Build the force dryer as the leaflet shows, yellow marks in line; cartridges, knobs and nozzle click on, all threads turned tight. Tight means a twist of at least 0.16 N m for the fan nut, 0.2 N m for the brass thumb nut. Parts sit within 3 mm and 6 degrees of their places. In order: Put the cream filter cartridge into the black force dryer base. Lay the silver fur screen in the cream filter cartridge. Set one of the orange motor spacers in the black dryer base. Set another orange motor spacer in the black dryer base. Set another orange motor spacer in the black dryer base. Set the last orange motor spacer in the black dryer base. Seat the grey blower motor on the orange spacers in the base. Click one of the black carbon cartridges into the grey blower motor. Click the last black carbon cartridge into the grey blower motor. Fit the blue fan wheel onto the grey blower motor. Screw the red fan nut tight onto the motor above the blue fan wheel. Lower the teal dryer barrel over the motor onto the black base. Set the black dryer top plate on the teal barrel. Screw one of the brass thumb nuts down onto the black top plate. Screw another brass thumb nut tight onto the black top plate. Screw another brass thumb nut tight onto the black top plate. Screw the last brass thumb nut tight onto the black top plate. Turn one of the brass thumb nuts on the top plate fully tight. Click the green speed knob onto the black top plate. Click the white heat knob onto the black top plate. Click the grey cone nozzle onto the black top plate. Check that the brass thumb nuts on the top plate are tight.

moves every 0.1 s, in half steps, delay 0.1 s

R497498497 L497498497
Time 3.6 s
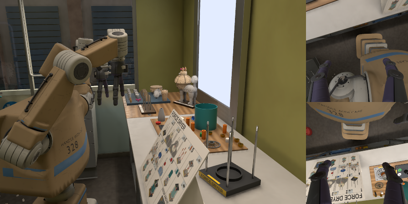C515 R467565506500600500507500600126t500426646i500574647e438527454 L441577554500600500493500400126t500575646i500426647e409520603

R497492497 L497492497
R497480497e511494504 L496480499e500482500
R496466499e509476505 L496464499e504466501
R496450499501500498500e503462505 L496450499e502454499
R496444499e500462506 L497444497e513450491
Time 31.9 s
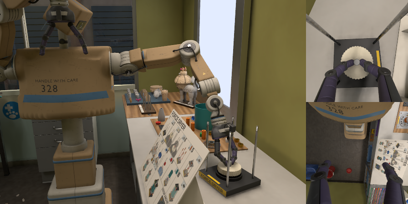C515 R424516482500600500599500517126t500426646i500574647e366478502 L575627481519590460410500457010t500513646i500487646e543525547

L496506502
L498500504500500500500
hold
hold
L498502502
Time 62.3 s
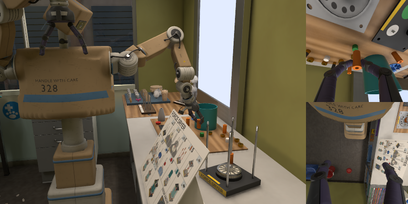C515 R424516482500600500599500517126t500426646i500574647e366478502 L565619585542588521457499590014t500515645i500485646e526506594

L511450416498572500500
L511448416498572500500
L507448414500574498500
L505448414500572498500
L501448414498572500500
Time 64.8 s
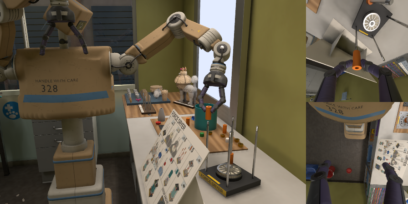C515 R424516483500600500599500517126t500426646i500574647e366478502 L555574488474589462582500443014t500515645i500485646e531494558

L496512502
L496514502498500500500
L496514502
L496508502
hold
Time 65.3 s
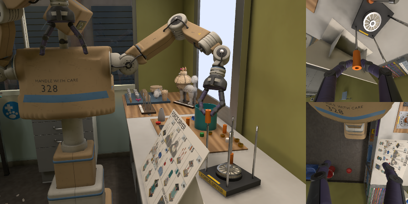C515 R424516482500600500599500517126t500426646i500574647e366478502 L555577488473588461582500443014t500515645i500485646e532496559

hold
hold
L498524502
L498554502
L498574504
L498580504
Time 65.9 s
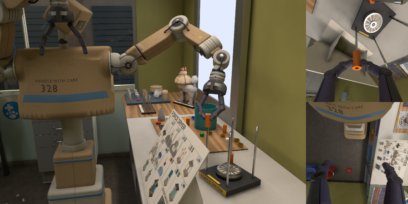C515 R424516482500600500599500517126t500426646i500574647e366478502 L555585488473588461582500443014t500515645i500485646e535501557

L496582502
L496582502
L496580502
L498582502
L498580502500500498500
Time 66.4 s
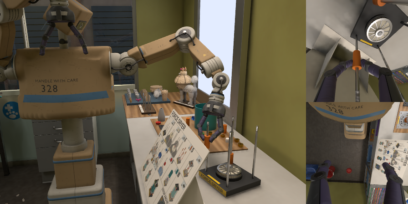C515 R424516482500600500599500517126t500426646i500574647e366478502 L555608488473588461582500443014t500515645i500485646e541514554

L496578502
L496568504
L498556504
L498540504
L498528502
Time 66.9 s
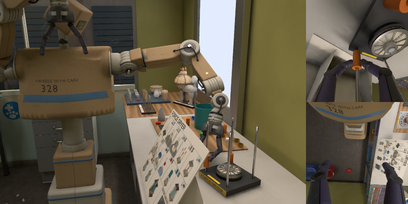C515 R424516482500600500599500517126t500426646i500574647e366478502 L555627488473588461582500443014t500515645i500485646e544526550

L498514502
hold
L496498504
hold
hold
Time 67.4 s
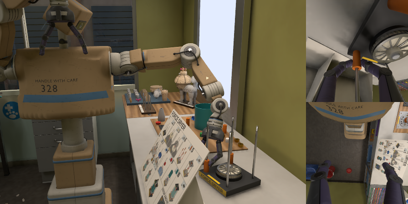C515 R424516482500600500599500517126t500426646i500574647e366478502 L555630488473588461582499443014t500515645i500485646e544528549

Lt500485493i500523490
L496496502t500495498i500508497
Lt500501500i500499500
L500496506500496500500t500503500i500497500
L511490528500482500500t500505500i500496500e501490522
L520484553500466500500t500503500i500499500e499476544
L526478571500452500500t500508500i500493500e494456548
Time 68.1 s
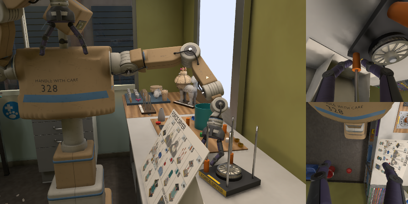C515 R424516482500600500599500516126t500426646i500574647e366478502 L558629493478588458589500454023t500520645i500480646e544525554

L531478581500446500500e489450538
L537478589500440500500
L541480595500436500500t500503501
L541480597502434500500
L541480597502434500500
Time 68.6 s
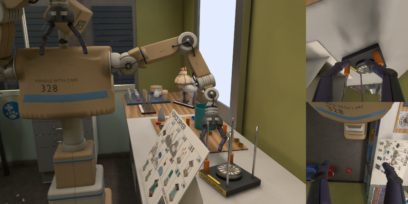C515 R424516482500600500599500516126t500426646i500574647e366478502 L569624515504588453600499507036t500527646i500474646e540512563

L541480595500434500500
L541480597500432500500
L537482593500434500500
L537484591502434500500
L537486591502434500500i500499501e494488502
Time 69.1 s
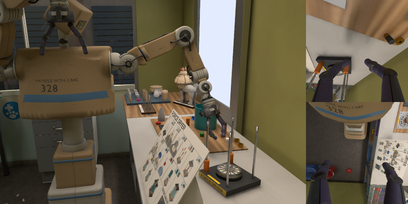C515 R424516482500600500599500517126t500426646i500574647e366478502 L581619540530588464577500563036t500527646i500474646e536506569

L535488591500436500500e496492498
L533490591500434500500
L533490591500432500500
L531490589500434500500
L529494589502434500500
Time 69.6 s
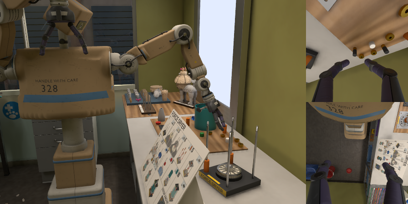C515 R424516482500600500599500517126t500426646i500574647e366478502 L590617564545588486529500596038t500527646i500473647e535504570

L531496591502432498500
L529498587500434498500
L527498587500434500500
L527498589500432500500
L529500589500432500500
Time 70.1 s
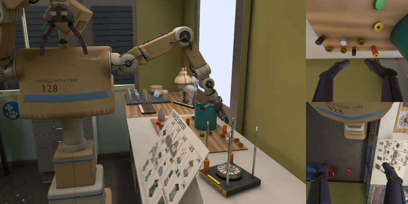C515 R424516482500600500599500517126t500426646i500574647e366478502 L599617588545588515468500595038t500527646i500473647e537508572

L529504587500434500500
L522516569502448500500
L511532540502470500500
L503532520502486500500
L500514506500496498500
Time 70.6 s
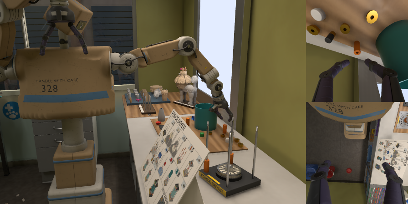C515 R424516482500600500599500517126t500426646i500574647e366478502 L604623603535588531435499576038t500527646i500473647e541519572

hold
hold
L496500502t500498500i500502500
L496518502t500496499i500506499
L496536500t500490497i500515496
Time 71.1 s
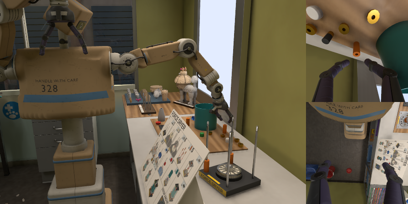C515 R424516482500600500599500517126t500426646i500574647e366478502 L604625603536588531435500576034t500526646i500475647e541521572

L498546500t500495499i500507498
L498542500t500501501i500498501
L496524500i500493502
hold
hold
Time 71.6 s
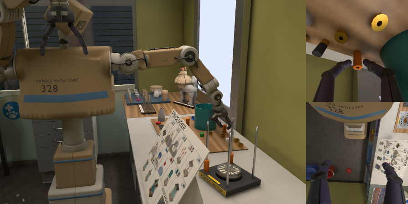C515 R424516482500600500599500517126t500426646i500574647e366478502 L603634603536588531435500576029t500524646i500478646e542528571

L498496502t500494500i500505500
Lt500494500i500505500
Lt500494500i500505500
Lt500494500i500505500
Lt500494500i500505500
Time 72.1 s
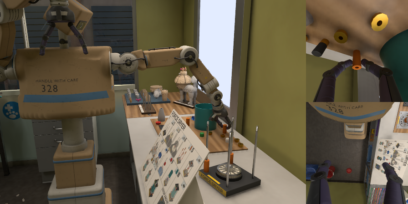C515 R424516482500600500599500517126t500426646i500574647e366478502 L604634603536588531435500576019t500517646i500482647e542529571

Lt500499500i500501500
Lt500492496i500513495
Lt500484492i500525488
Lt500479489i500532483
hold
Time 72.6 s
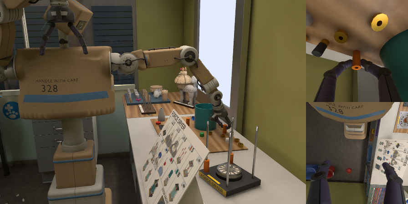C515 R424516482500600500599500517126t500426646i500574647e366478502 L604634603536588531435500576014t500514646i500484646e542529571

Lt500480490
hold
hold
L498468502
L498436502
L496408502
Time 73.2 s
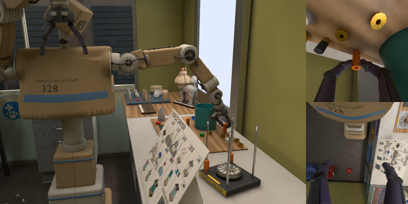C515 R424516482500600500599500517126t500426646i500574647e366478502 L604628603536588531435500576014t500514645i500484646e541523572

L494400500
L498394500
L498396500
L498394502e476436489
L498400502
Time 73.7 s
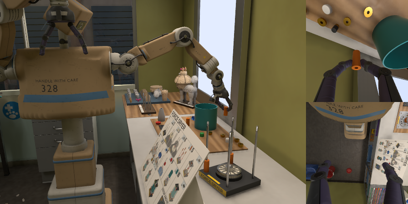C515 R424516482500600500599500517126t500426646i500574647e366478502 L603602603536588531435500576014t500514645i500484646e535503572

L498418500
L496440502
L498464502
L498486502
hold
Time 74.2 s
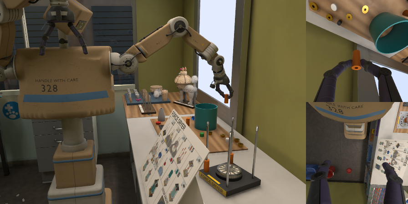C515 R424516482500600500599500517126t500426646i500574647e366478502 L604589603536588531435500576014t500514645i500484646e530495571

hold
R496500502
R496508502e504512500 L496506502e502516510
R496522502e506526500 L498520502e501534522
R496536502e504540498 L498536502e501550528
R496548502e506546494 L498546502e503558526
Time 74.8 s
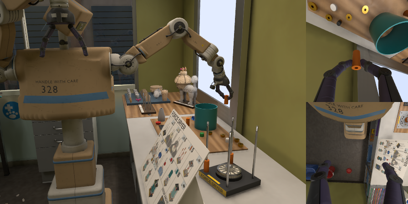C515 R424520482500600500599500517126t500426646i500574647e366482502 L604593603536588530435500576014t500514645i500484646e530501575

R496550502e506548494 L496546502e503558520
R496546502e506548496 L496544500e503556516
R496542502e506546496 L498538500e502554512
R496538504e506546494 L498536502e502552510
R496538504e506548494 L496538502e502554510
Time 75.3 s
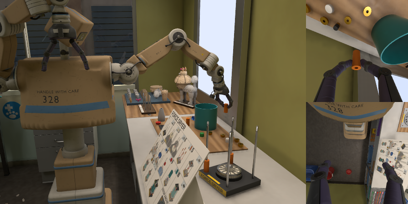C515 R424532482500600500599500516126t500426646i500574647e366494501 L604605603536588530435500576014t500514645i500484646e530514579

R496540502e506548496 L496538502e502556512
R496534502e508550494 L498532502e500554512
R496520504e508544492 L498518502e498544512
Le500526508
hold
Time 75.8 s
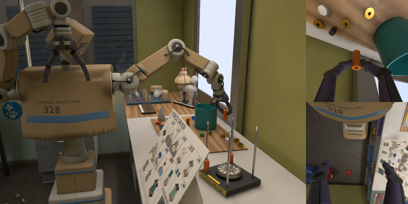C515 R424540482500600500599500517126t500426646i500574647e367504500 L604613603536588530435500576014t500514645i500484646e528524583

hold
hold
hold
L495488472500508500500
L492478440500516500500
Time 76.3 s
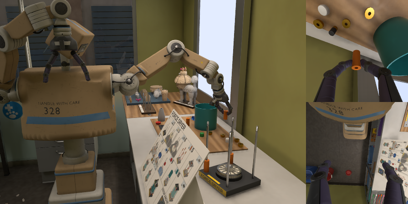C515 R424540483500600500599500517126t500426646i500574647e367504500 L604613602536588530436500576014t500514645i500484646e528524583

L489468418500524500500
L491464406500528500500
L491462400498530500500
R496498502 L493462400498530500500
L493462402498530500500
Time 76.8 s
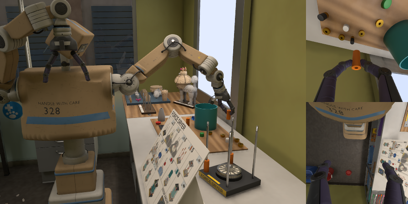C515 R424540482500600500599500517126t500426646i500574647e367504500 L602605579542588521455500589014t500514645i500484646e525516578

L491462400500530500500
L491462400498530500500
L491460398498532500500
L491462400498532500500
L491462398498530500500
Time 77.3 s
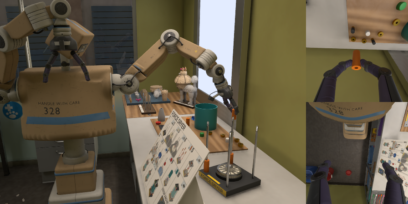C515 R424540482500600500599500517126t500426646i500574647e367504500 L601596551546588509481500598014t500514645i500484646e523511570

L493462400498530500500e507496468
L491460400498530500500e513504472
L491460400498530500500e513508470
L491462400498530500500
L493462402498530500500
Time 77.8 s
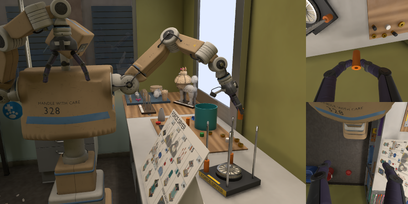C515 R424540482500600500599500517126t500426646i500574647e367504500 L599586524546588496508501600014t500514645i500484646e524510561

L493462400500530498500
L491462402500530498500e508506446
L491462402498530500500e506508444
L493462402498532502500t500481491i500532483
L493462402498530500500
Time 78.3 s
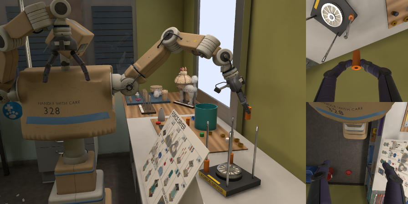C515 R424540482500600500599500517126t500426646i500574647e367503500 L597577497543589483534501594014t500514645i500484646e524510546

L493462402498530498500
L491466408498528500500
L494490432498522500500
L495514460498512500500
L498516486498506498500
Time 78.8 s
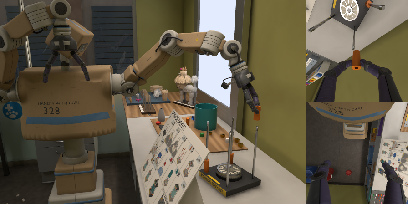C515 R424540482500600500599500517126t500426646i500574647e367503500 L596572474538589474555501583014t500514645i500484646e523514531

hold
hold
hold
L496504502498500500500
L496512504
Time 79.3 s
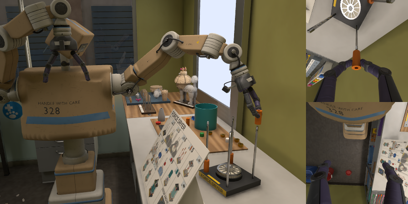C515 R424540482500600500599500517126t500426646i500574647e367503500 L596574473538588472557501582014t500514645i500484646e524514532

L496514504
L496512502
hold
hold
hold
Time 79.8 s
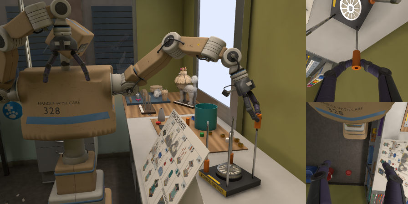C515 R424540482500600500599500517126t500426646i500574647e367503500 L596578473538588472557502582014t500514645i500484646e525515533

L496526504
L496556504
L498574502
L498580502
L496582502
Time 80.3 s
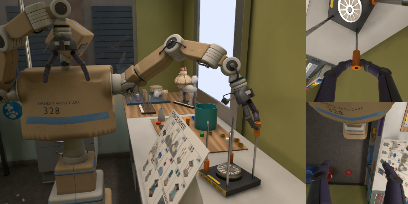C515 R424540482500600500599500517126t500426646i500574647e367503500 L596590473538588472557502582014t500514645i500484646e529520534

L496580502
L496580502
L496580504
L496582504
L496580504
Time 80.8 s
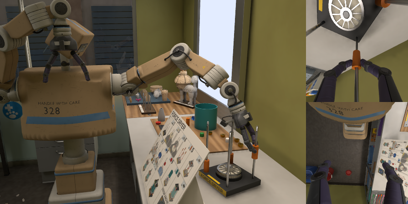C515 R424540482500600500599500517126t500426646i500574647e367503500 L596613474538588472556502583014t500514645i500484646e535530533

L496568502
L496556502
L498540502
L498528502
L498512502
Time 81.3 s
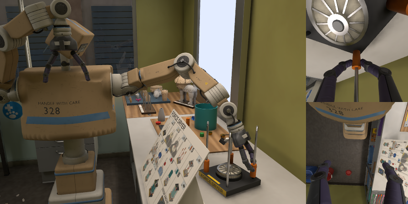C515 R424540482500600500599500517126t500426646i500574647e367503500 L596629473538588472557502582014t500514645i500484646e537538531

hold
L496500504
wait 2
L496498502t500486494i500525488
L496496502t500495498i500509497
Lt500501500i500499500
L496492504t500503500i500497500
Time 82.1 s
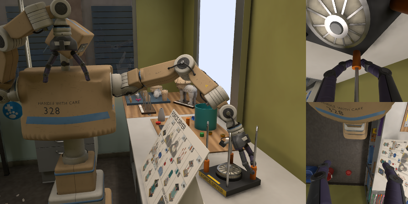C515 R424540482500600500599500517126t500426646i500574647e367503500 L596630473538588472557502582016t500516646i500483646e537538531

L496468504t500504500i500495500e494484496
L496440502i500498500
L496412500t500508500i500493500
L496400502t500507500
L498396504t500506500
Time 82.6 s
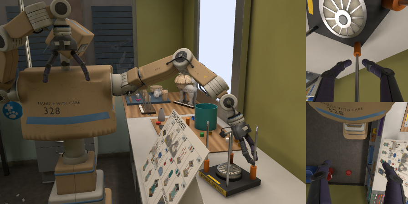C515 R424540482500600500599500517126t500426646i500574647e367503500 L596614473538588471557502582031t500524646i500476646e535529534

L498394502
L498394502
L496394502t500501500
L496398502
L496402502
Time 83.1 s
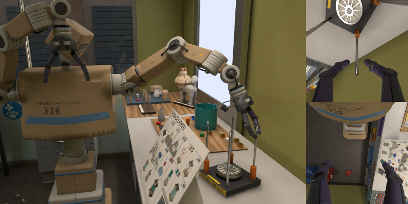C515 R424540482500600500599500517126t500426646i500574647e367503500 L596587473538588471557502582036t500527646i500474646e528518535

L498418502
L496438500
L496468502
hold
L498496502
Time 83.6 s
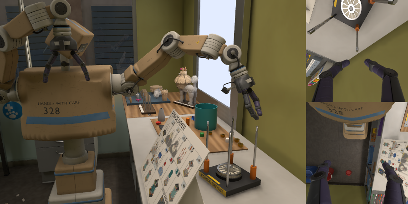C515 R424540482500600500599500517126t500426646i500574647e367503500 L596575473538588472557502582036t500527646i500474646e524514532

hold
hold
L496496502500500500500
B493493500
B482482500
B473473500
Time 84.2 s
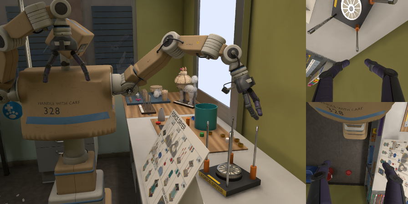C515 R423541483499600500599501517126t500426646i500574647e363503503 L595576474537589472557502582036t500527646i500474646e520514535

B470470500
B473473500
B483483500
hold
hold
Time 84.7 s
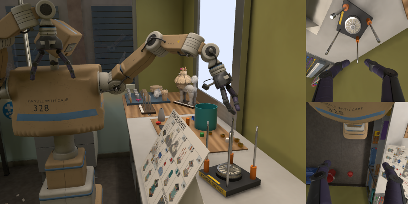C515 R406540495500600500599500516126t500426646i500574647e351504511 L578574485538588471557502582036t500527646i500474646e508515543

L502500500
hold
hold
hold
hold
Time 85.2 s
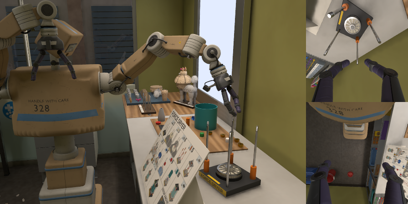C515 R407540494500600500599500517126t500426646i500574647e350503511 L579574485538588472557502582036t500527646i500474646e508514544

hold
hold
hold
L495500534500502500500
L496508566502504502500
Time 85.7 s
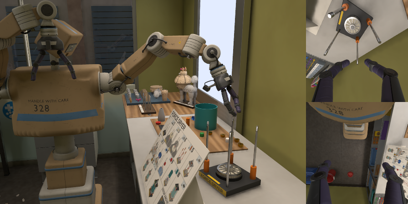C515 R408540494500600500599500517126t500426646i500574647e351503511 L580575485538588472557502582036t500527646i500474646e508514546

L495514592502504504500
L495516604504504504500
L495518608504504504500
L494518610504506504500
L493516608504506504500
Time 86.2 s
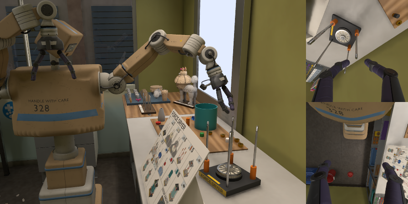C515 R408540494500600500599500517126t500426646i500574647e351503511 L579580510534590472560502580037t500527646i500474646e511513569

L494518612504504504500
L495516608504504504500
L494516610506504504500e484502559
L490516610506504504500e480500555
L487518608504506504500
